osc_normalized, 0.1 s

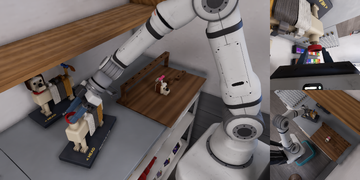R 504 377 218, 22 73 -65, -96 29 0, 45. Base. Camera -21 564 699, 58 -56 -60, -71 -71 -2

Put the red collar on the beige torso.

[0.001, -0.002, -0.025, 0.000, 0.000, 0.000, 0.36, 0.000, 0.000, 0.000]
